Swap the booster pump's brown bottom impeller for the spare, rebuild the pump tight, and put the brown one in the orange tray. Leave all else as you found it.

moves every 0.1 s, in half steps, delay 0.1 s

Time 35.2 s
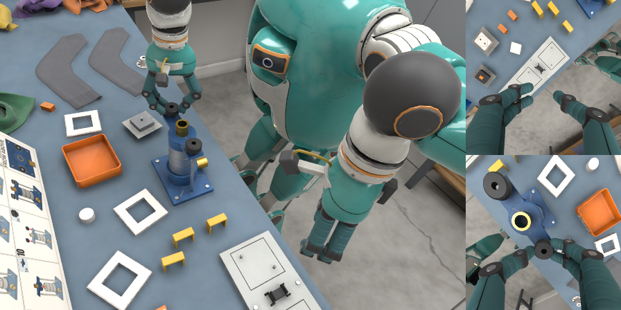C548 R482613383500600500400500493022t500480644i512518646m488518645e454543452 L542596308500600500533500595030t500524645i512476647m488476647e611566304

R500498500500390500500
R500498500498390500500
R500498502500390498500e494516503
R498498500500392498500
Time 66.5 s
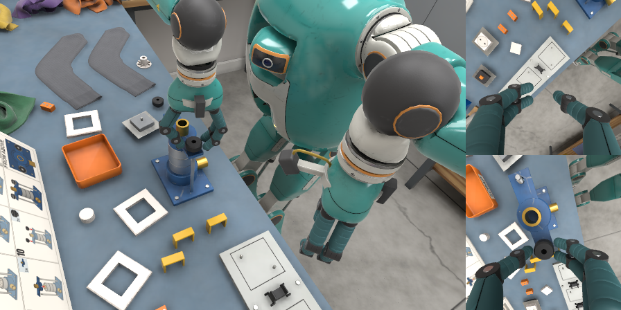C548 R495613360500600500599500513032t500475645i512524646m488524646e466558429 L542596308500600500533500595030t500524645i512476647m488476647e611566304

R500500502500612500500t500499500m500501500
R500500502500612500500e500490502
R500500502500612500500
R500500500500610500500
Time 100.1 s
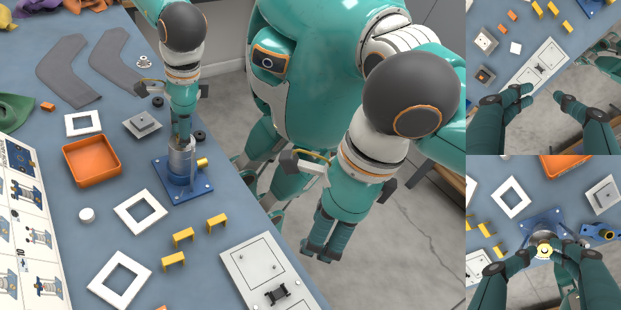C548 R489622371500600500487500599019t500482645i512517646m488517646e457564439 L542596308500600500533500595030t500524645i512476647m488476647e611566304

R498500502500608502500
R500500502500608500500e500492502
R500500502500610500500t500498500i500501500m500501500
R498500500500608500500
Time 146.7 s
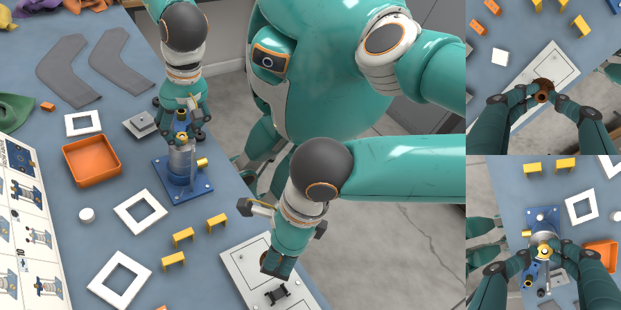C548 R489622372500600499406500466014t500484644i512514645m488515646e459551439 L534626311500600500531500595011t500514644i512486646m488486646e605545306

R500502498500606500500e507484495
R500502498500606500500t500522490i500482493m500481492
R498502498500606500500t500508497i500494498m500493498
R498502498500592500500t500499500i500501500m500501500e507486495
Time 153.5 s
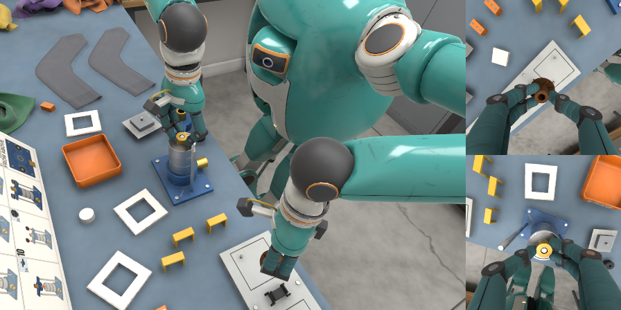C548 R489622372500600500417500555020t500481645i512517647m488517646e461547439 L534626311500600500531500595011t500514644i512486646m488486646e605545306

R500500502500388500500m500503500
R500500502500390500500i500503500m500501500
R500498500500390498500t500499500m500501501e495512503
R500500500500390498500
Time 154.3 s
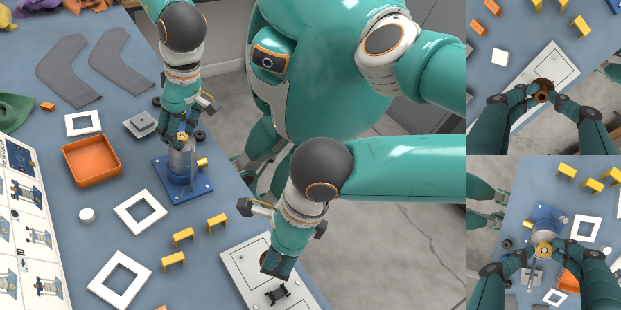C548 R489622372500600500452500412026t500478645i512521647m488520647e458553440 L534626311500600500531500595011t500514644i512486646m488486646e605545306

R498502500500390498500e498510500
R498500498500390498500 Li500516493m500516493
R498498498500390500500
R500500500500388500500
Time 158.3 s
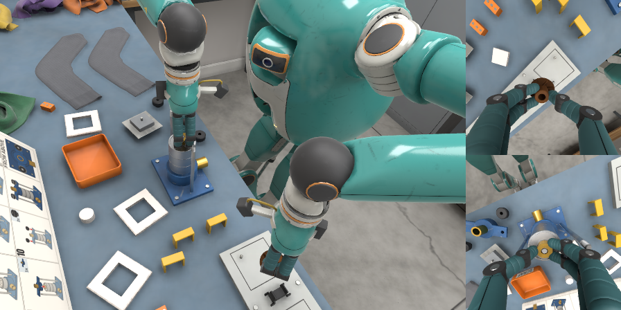C548 R489622372500600500509500400014t500484645i512515646m488515646e458556440 L534626311500600500531500595011t500515645i512486646m488486645e605545306

R500498498500612500500 Li500513495m500513495
R500498498500610500500e504486499
R500500498500610500500
R500500498500612500500
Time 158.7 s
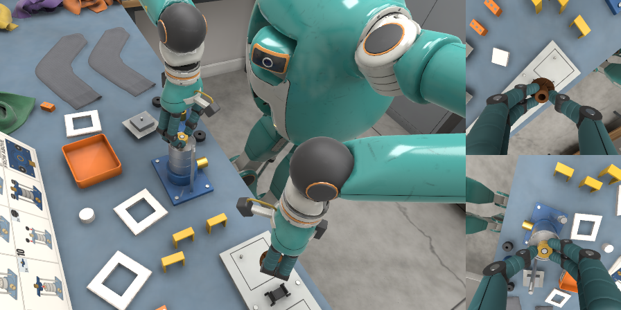C548 R489622372500600500432500427014t500484645i512515646m488515646e458554440 L534626311500600500531500595011t500515645i512486646m488486645e605545306

R500498498502612500500e505484497
R498498498502610500500t500523489i500483493m500482493
R498500500500612502500t500519491i500487494m500486494
R498498500500612502500t500513494i500491496m500490496
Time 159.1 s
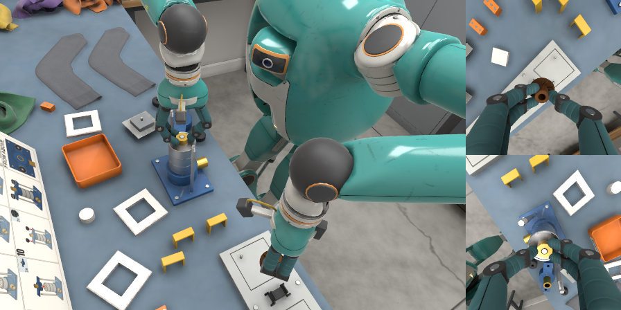C548 R489623372500600500400500501015t500484645i512515646m488515646e459551439 L534626311500600500531500595011t500515645i512486646m488486645e605546306

R498500500500612500500t500505498i500497499m500496499e506482499
R498500500500596500500t500499500i500501500m500501500
R500498500500518500500t500498500i500502500m500502500
R500500500500436500500t500498500i500503500m500503500
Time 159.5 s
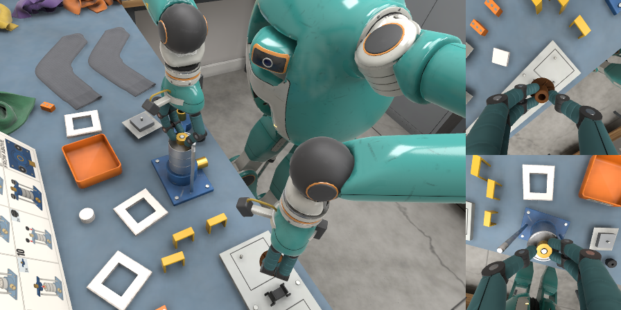C548 R489622371500600500425500566018t500481645i512516646m488517646e460547439 L534626311500600500531500595011t500515645i512486646m488486645e605545306

R500500502500396500500t500498500i500503500m500503500e496512501
R502500502500388500500i500502500
R502500502500390500500
R500502502500390498500i500501500e496514501
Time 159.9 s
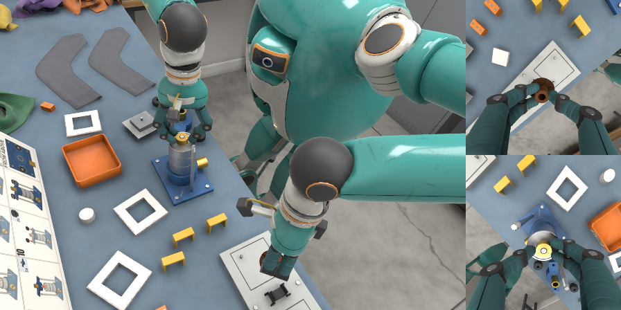C548 R489622372500600500400500497023t500479645i512519646m488520646e459550439 L534626311500600500531500595011t500515645i512486646m488486645e605545306

R498500502500390500500t500499500i500502500m500501500
R500500502500388500500
R500500500500388500500t500499500m500501500
R498500500500390500500t500499500m500501500e498508500
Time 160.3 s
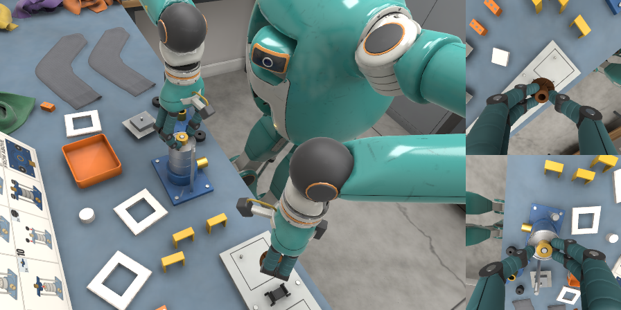C548 R489622372500600500436500423025t500478645i512520646m488520646e458553440 L534626311500600500531500595011t500515645i512486646m488486645e605546306

R500500500500390500500
R500500500500388500500
R498500500500388500500
R498500500500390500500e500506500
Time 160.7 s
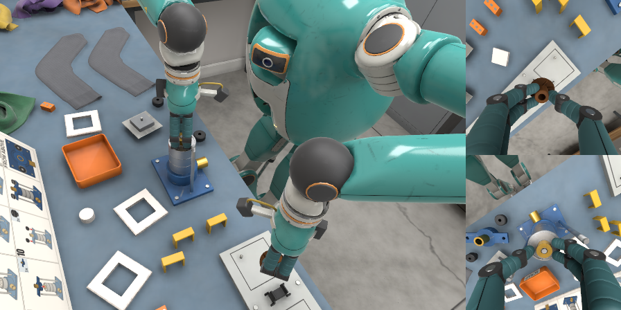C548 R489623372500600500513500401027t500478645i512521646m488521646e458556440 L534626311500600500531500595011t500515645i512486646m488486645e605546306

R500500500500390500500
R498500500500390500500
R498502498502388498500e498508498 Lm500512496
R498500498500390500500
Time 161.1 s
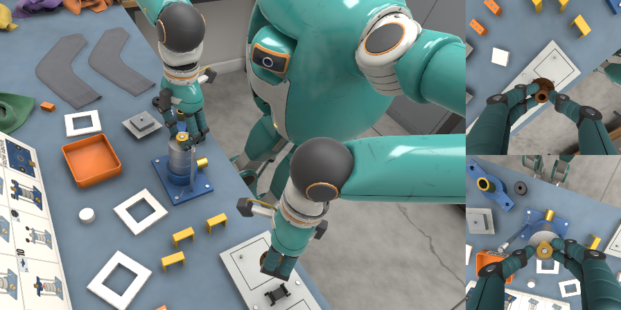C548 R488623372500600500582500443026t500478645i512521646m488521646e457558440 L534626311500600500531500595011t500515645i512486646m488486646e605545306

R500498498500390500500
R500498498500388500500e502504498
R500502498500388500500
R500500498500390500500
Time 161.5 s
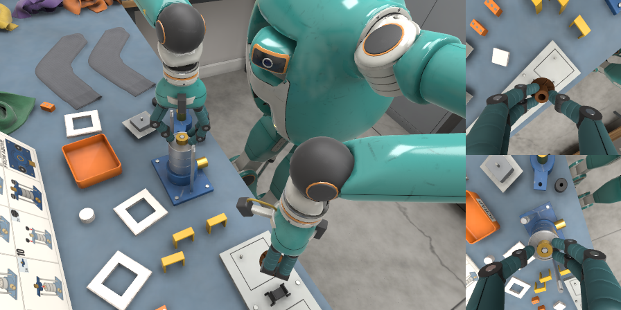C548 R488622371500600500597500523026t500478645i512521646m488521646e457559439 L534626311500600500531500595011t500515645i512486646m488486646e605545306

R502500500500390500500e500504500 Lt500486494i500512496m500511496
R502500500500390500500
R502500500500390500500
R502500498500388498500t500503500i500497500m500496500e498504500 Li500511495m500510496
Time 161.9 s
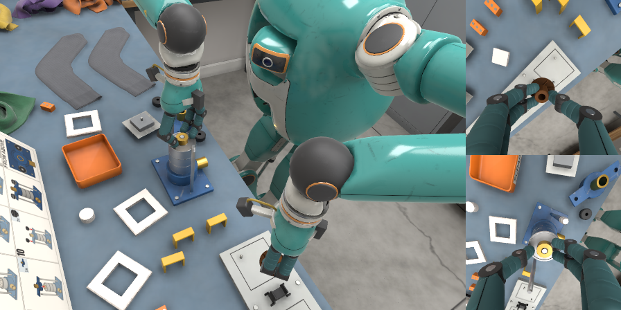C548 R488622371500600500549500587026t500478645i512521646m488521646e458561439 L534626311500600500531500595011t500515645i512486646m488486646e605545306

R502500500500388498500t500504500 Lt500487494
R500500500500398500500t500504500i500496500m500496500 Li500510496m500509496
R500498500498436500500t500504500i500496500m500496500
Rt500499500i500499500m500499500 Lt500486494i500511496m500510496
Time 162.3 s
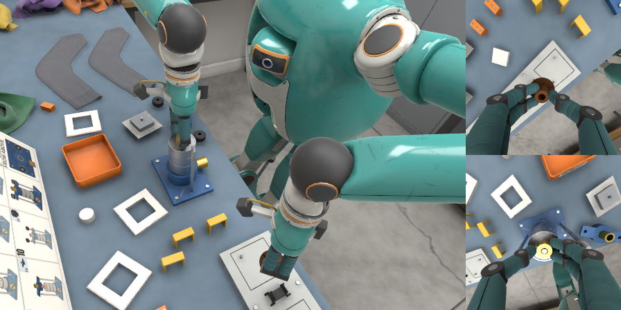C548 R489622371500600500474500596020t500481645i512518646m488518646e457562439 L534626311500600500531500595012t500515645i512486646m488486646e605545306

R500500500500496500500t500511496i500493498m500492497 Lt500485493i500512495m500512495
Rt500522490i500485494m500484494 Lt500484493i500513495
Rt500529484i500479490m500478490
R500500500500508500500i500479490m500478490
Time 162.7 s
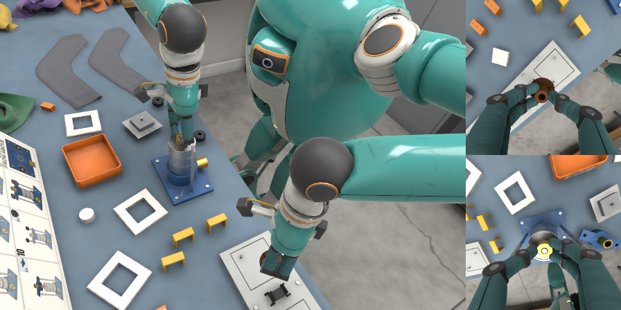C548 R489622371500600500469500595015t500484645i512516646m488516646e457563439 L534626311500600500531500595011t500514645i512486646m488486646e605546306

R498500500500548500500t500528485i500478491m500477490e502492500
R498500500500588500500t500525487i500480492m500479491
R498500502500606502500t500521490i500483494m500482493
R498500502500610500500i500483493
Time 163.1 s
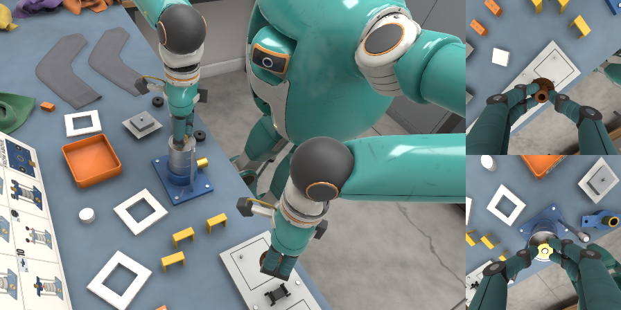C548 R488623371500600500513500599014t500484644i512515646m488515646e458562439 L534626311500600500531500595011t500514645i512486646m488486646e605545306

R498500502500610500500e500490502
R500500502500610500500
R500500502500610502500
R500500502500610500500
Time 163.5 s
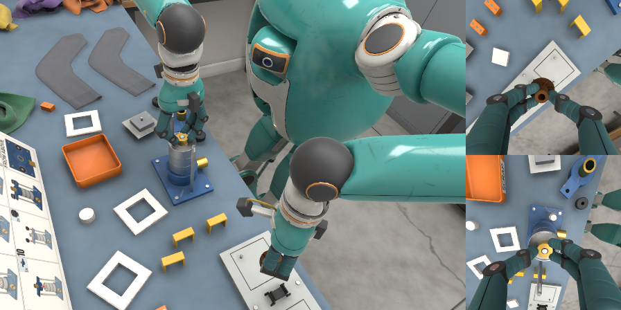C548 R488623371500600500582500557015t500484644i512515646m488515646e458560440 L534626311500600500531500595011t500514645i512486646m488486646e605545306

R500500502500610500500e500490500
R500500500500610500500
R500500500500610500500m500483493
R500500500500610500500
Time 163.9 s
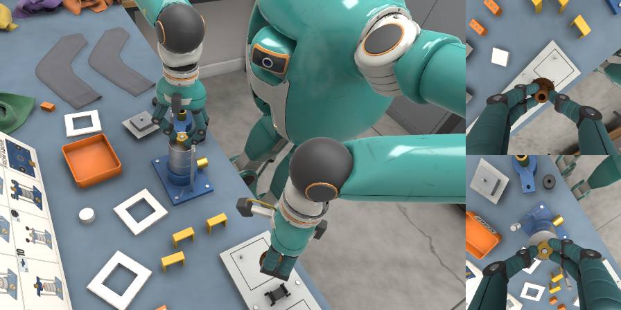C548 R488623372500600500598500478015t500484644i512515646m488515646e457559440 L534626311500600500531500595011t500514645i512486646m488486646e605546306

R500500500500612502500t500524488i500481492m500480492e502488500
R502500500500610502500t500527485i500479490m500478490
R502500500500610500500t500530484i500476489m500476489
R500500500500610500500i500477489e502488498
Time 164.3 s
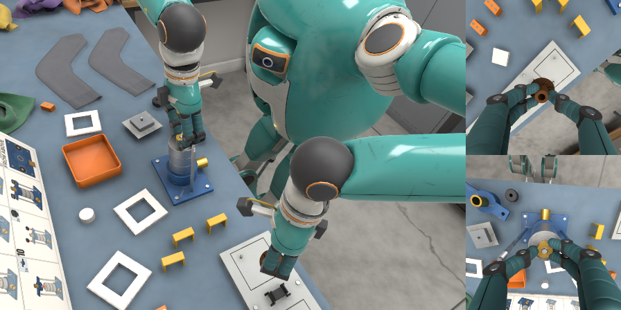C548 R488623372500600500550500413014t500484644i512515645m488515646e458557440 L534626311500600500531500595011t500514645i512486646m488486646e605545306

R500500498502610500500
R500500498500604500500t500526486i500480491m500479490
R500500498500566500500t500529484i500478490m500477489
R498500500500524500500m500476489
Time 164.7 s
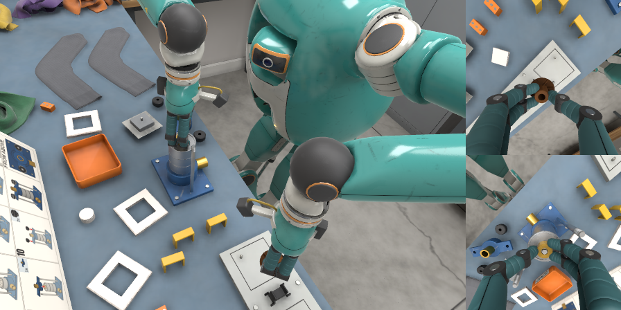C548 R489623372500600500477500403014t500484644i512514645m488516646e458556440 L534626311500600500531500595011t500514645i512486646m488486646e605546306

Ri500481491
hold
R496500499500508500500
R496500499500540500500t500528485e502490498
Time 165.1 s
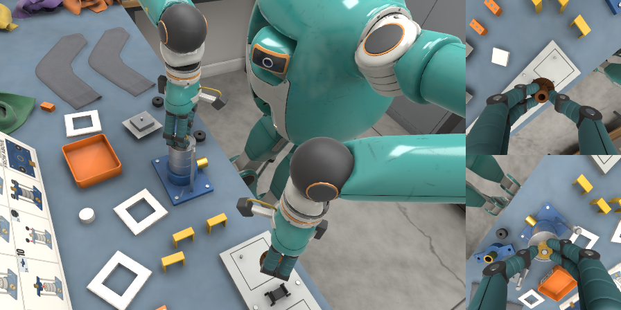C548 R489623372500600500472500404014t500484644i512513645m488516646e458556440 L534626311500600500531500595011t500514645i512486646m488486646e605545306

R498500500502568500500
R498500500502552500500
hold
R496500501t500527485i500483492
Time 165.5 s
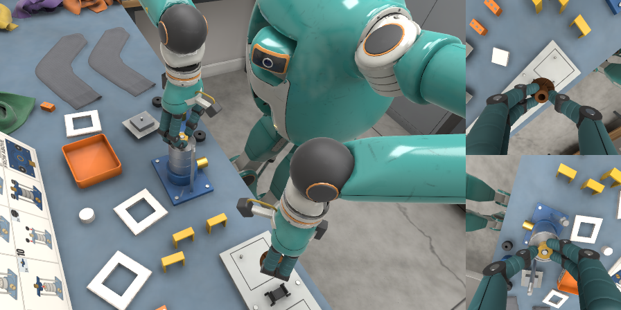C548 R489623372501600500442500419014t500484644i512512645m488516646e458554439 L534626311500600500531500595011t500514645i512486646m488486646e605545306

R496500501500502502500
hold
R496500501500502500500
R496500501500508500500
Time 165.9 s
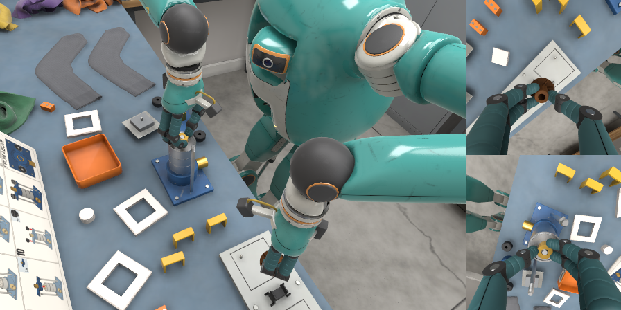C548 R489623372500600500441500419014t500484644i512512645m488517646e458554439 L534626311500600500531500595011t500514645i512486646m488486646e605545306

R496500501500540500500
R496500501502568500500
R494500503502552500500t500527486i500486493m500474488
Rt500526486i500489494m500472487
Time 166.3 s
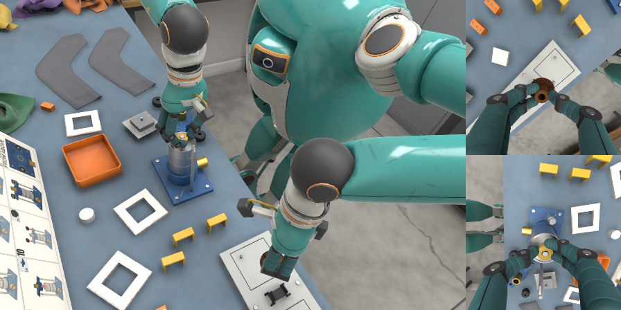C548 R490623371500600499419500441012t500485644i512508644m488518646e459554439 L534626311500600500531500595011t500514645i512486646m488486646e605545306

Rt500525487i500491496
hold
Rt500519491i500494497m500479491
Rt500507498i500498499m500492498
Rt500499500i500501500m500501500
Rt500498500i500502500m500502500
Rt500497500i500503500m500503500
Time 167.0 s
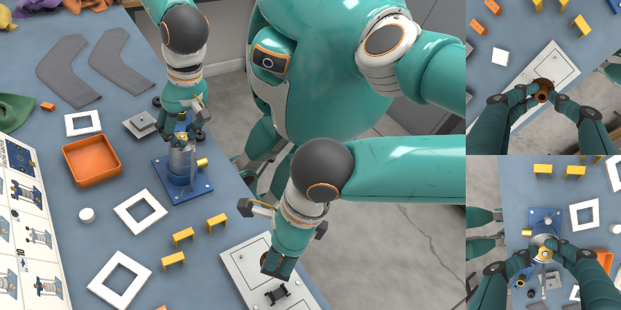C548 R490623371500600499417500444015t500483644i512509645m488520647e459554439 L534626311500600500531500595011t500514645i512486646m488486646e605545306

hold
Rt500498500i500503500
Rt500500499i500503500m500500499
Ri500504500m500499500
hold
R493498505
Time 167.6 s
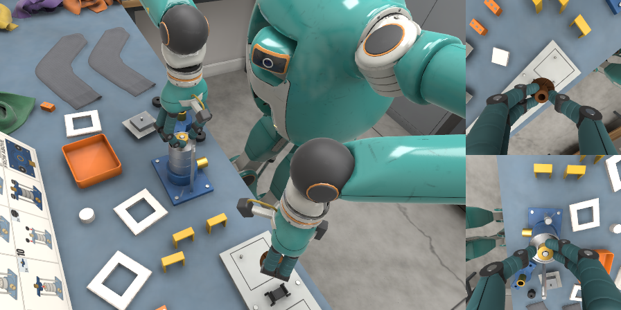C548 R490623371501600499417500444018t500481644i512511644m488522646e459554439 L534626311500600500531500595011t500514645i512486646m488486646e605545306

R497486504i500501499
R497468504t500501500
R498446502500500500500i500498499e503466506
R500434502t500495501i500507501m500504500e507458505
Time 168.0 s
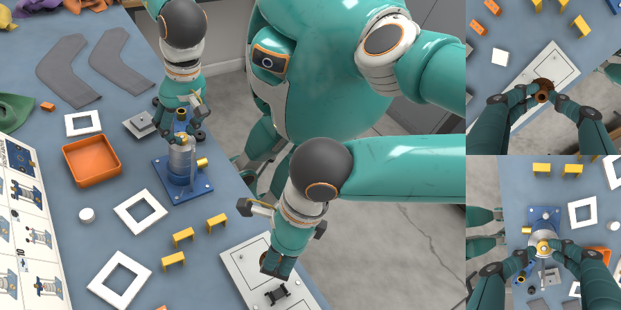C548 R489619372500600500417500444020t500481644i512515644m488521647e458552440 L534626311500600500531500595011t500514645i512486646m488486646e605545306

R499434506500492500500t500493501i500509502m500505500
R498440512500482500500t500493502i500510503m500504500
R497460524500472500500t500495501
R495478538500466500500i500504501
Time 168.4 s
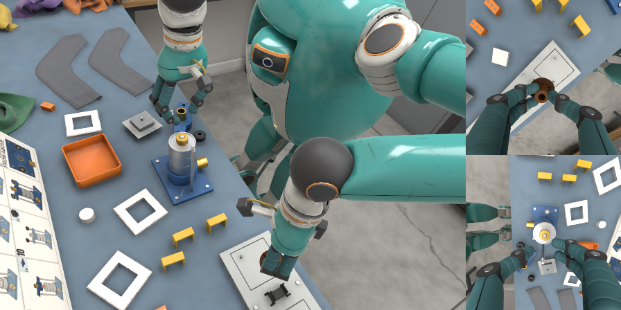C548 R489605373500600499421500439031t500476645i512522646m488525647e459544442 L534626311500600500531500595011t500514645i512486646m488486646e605546306

R494502554502466500500
R493522564502466500500
R492538572500466498500
R491550576500464498500
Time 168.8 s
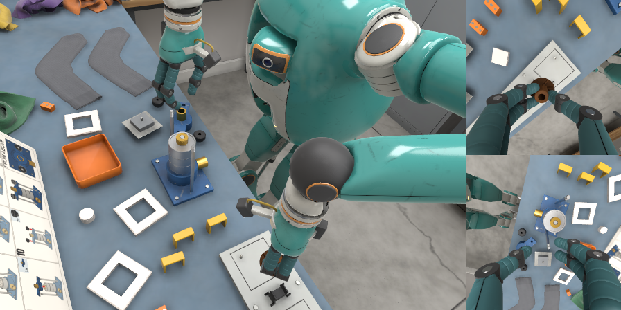C548 R487605384500600500439500421036t500473645i512526647m488526647e454545451 L534626311500600500531500595011t500514645i512486646m488486646e605545306

R491558576500464500500e471526563
R490562573502466500500
R490564569502466500500
R493564566500466500500
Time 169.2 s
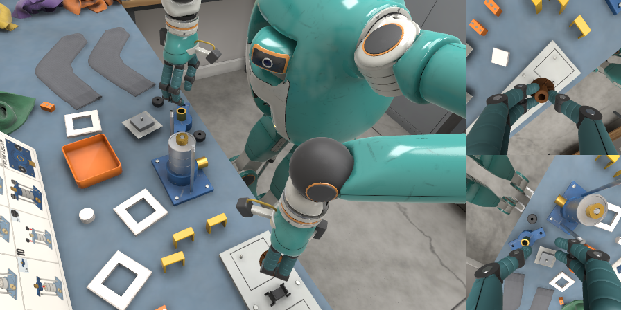C548 R485617401500600500462500408036t500473645i512526647m488526647e448551465 L534626311500600500531500595011t500514645i512486646m488486646e605545306

R494560556500466500500
R496554544500466498500
R496544530500470500500
R498534516500478500500
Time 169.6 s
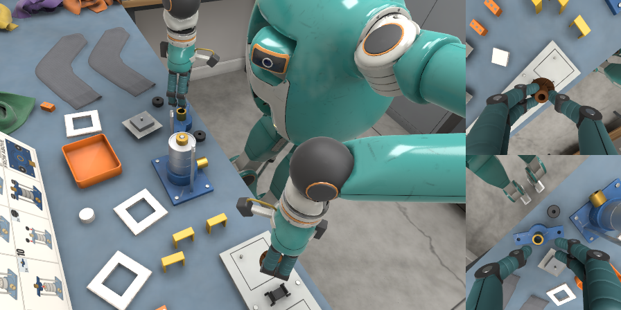C548 R484630413500600500487500401036t500473645i512526647m488526647e445559475 L534626311500600500531500595011t500514645i512486646m488486646e605545306

R499520508502488500500
R500510502
R500502500500500500500
R500500500
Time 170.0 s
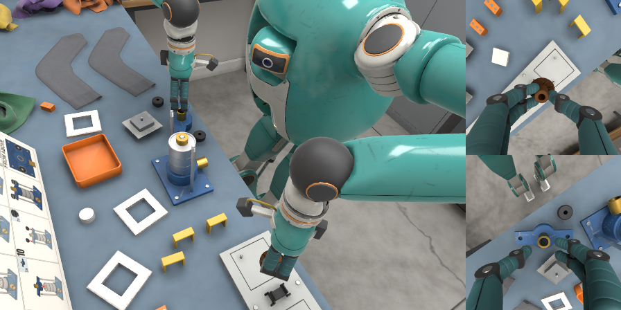C548 R484635415500600500498500400036t500473645i512526647m488526647e444562477 L534626311500600500531500595011t500514645i512486646m488486646e605545306

hold
hold
R500516500
R500534502
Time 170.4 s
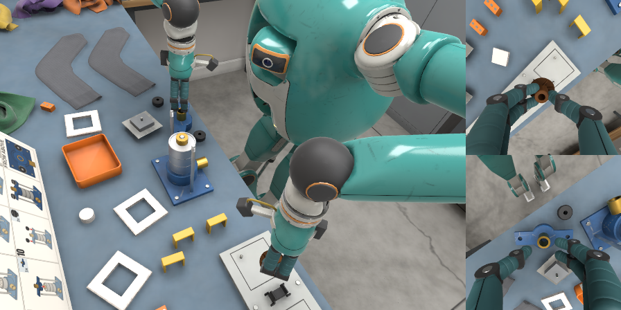C548 R484636415500600500498500400036t500473645i512526647m488526647e444562477 L534626311500600500531500595011t500514645i512486646m488486646e605545306

R500542502
R500538500t500504500i500496500m500495500
R500524500t500512500i500488500m500488500e501510496
R500512502t500508498i500494498m500493498e500500498
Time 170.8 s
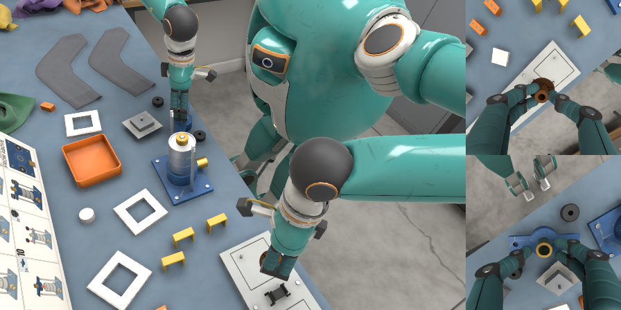C548 R484644416500600500498500400032t500475645i512524647m488524647e444568476 L534626311500600500531500595011t500514645i512486646m488486646e605546306

R500504500t500502500i500498500m500497500
Rt500501500i500498500m500498500
Rt500514495i500489497m500488496
Rt500527488i500479492m500478491
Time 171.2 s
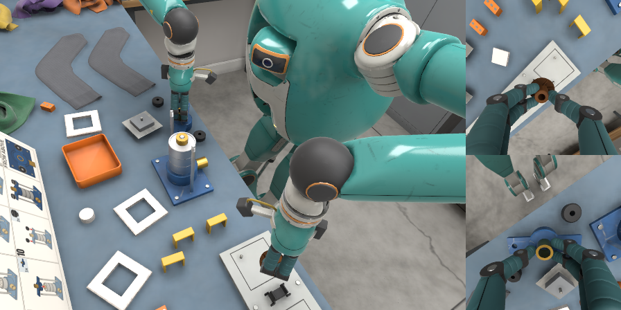C548 R484645416500600500498500400021t500480645i512519646m488518647e444568476 L534626311500600500531500595011t500514645i512486646m488486646e605546306

R500496500t500532482i500475489m500474488
R500482500500498500500i500476489
R500462498500494500500i500475489m500474488
R501438496500488500500
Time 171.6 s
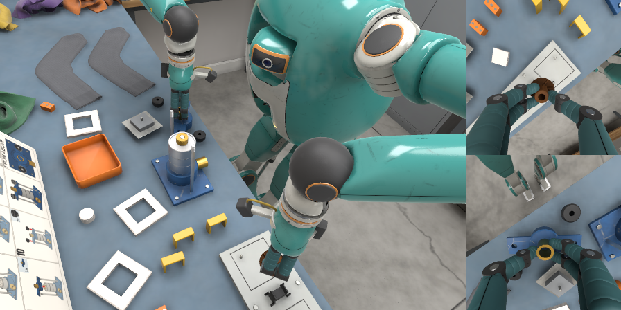C548 R484643416500600500499500400015t500484644i512516646m488516646e444567476 L534626311500600500531500595011t500514645i512486646m488486646e605546306

R501418492500482500500
R503404480500480500500
R502398470500480500500
R504402456500480500500
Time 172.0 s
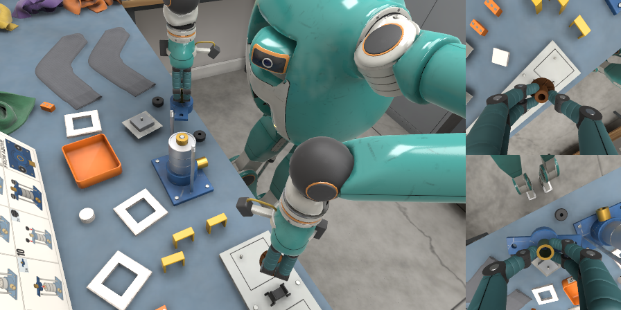C548 R484625413500600500512500401015t500484644i512516646m488516646e445557476 L534626311500600500531500595011t500514645i512486646m488486646e605545306

R506410442500480500500e519448452
R508422428500480500500e523458439
R510432417500478500500e526468429
R511446409500478500500e531478420
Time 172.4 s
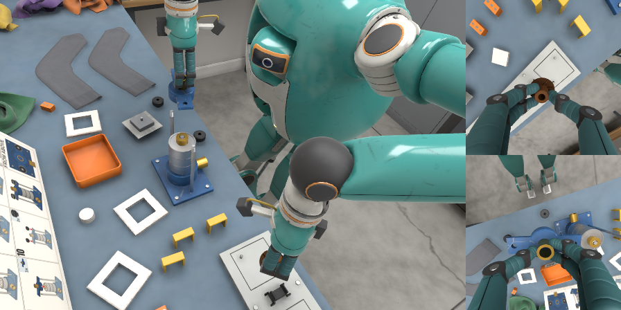C548 R485606399500600500528500404015t500484644i512517646m488516646e448547466 L534626311500600500531500595011t500514645i512486646m488486646e605546306

R510458402500480500500e536486416
R509472408498480500500e537494422
R509486420498480502500e533502434
R506502444498484502500e525506453
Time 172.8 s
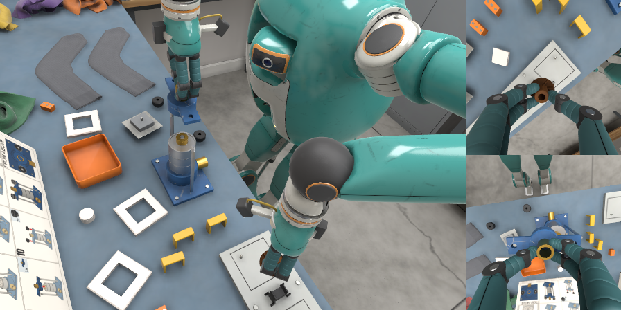C548 R488599379501600501543500410015t500484644i512517646m488516646e456543449 L534626311500600500531500595011t500514645i512486646m488486646e605546306

R503512466498488500500e514510472
R500512484498492500500e506508487
R501508496e501504496
hold
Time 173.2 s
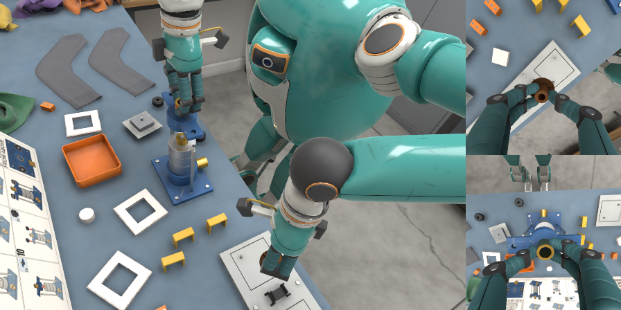C548 R488601372500600500550500413015t500484644i512517646m488516646e459545441 L534626311500600500531500595011t500514645i512486646m488486646e605545306

hold
Rt500529484i500474488
hold
R500500500
R500508500
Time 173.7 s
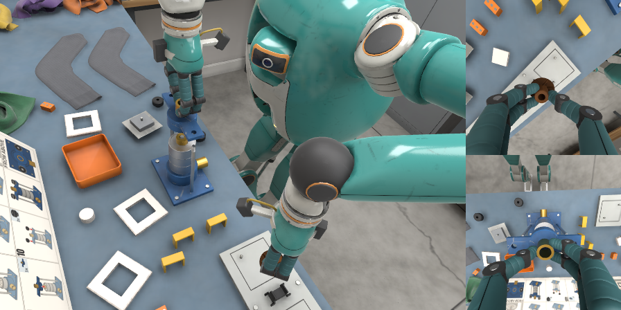C548 R488601372500600500550500413015t500484644i512516646m488516646e459545441 L534626311500600500531500595011t500514645i512486646m488486646e605545306

R500518500500498500500
R500526500
R500528498500498500500
R502528500
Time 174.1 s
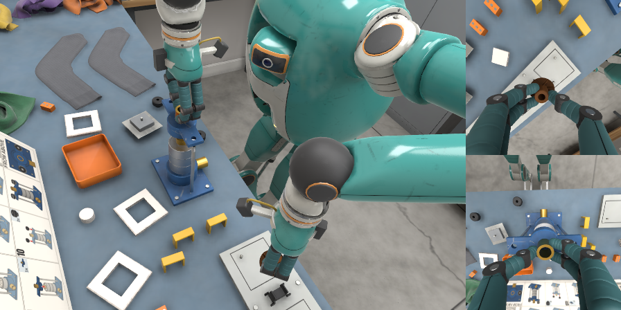C548 R488606372500600500551500414015t500484644i512516646m488516646e459548441 L534626311500600500531500595011t500514645i512486646m488486646e605546306

R502524500
R500514500
R500506500
hold
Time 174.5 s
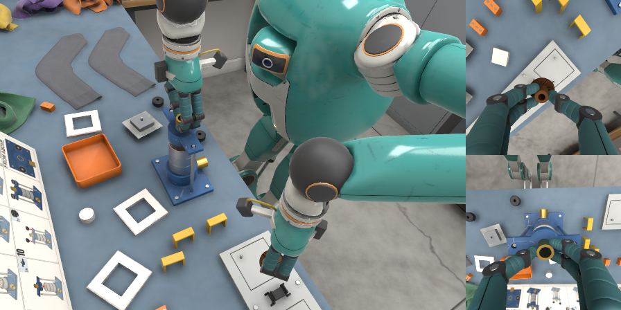C548 R488611372500600500551500414015t500484644i512516646m488516646e458551441 L534626311500600500531500595011t500514645i512486646m488486646e605546306

hold
hold
R500508500
R500522500t500523489i500480491m500480492
R500520502t500508497i500493498m500493498
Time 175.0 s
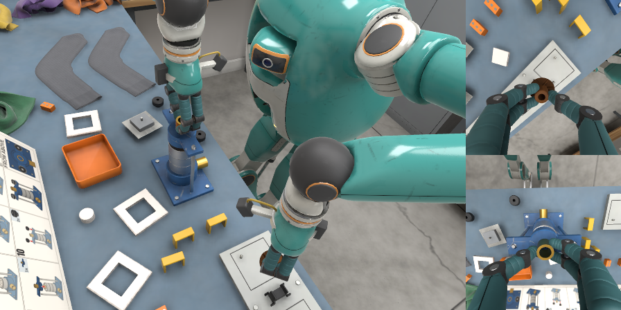C548 R488613372500600500551500414015t500484644i512516646m488516646e458552441 L534626311500600500531500595011t500514645i512486646m488486646e605545306

R500508500t500499500i500501500m500501500
Rt500498500i500502500m500502500
Rt500498500i500504500m500503500
Rt500497500i500504500m500504500
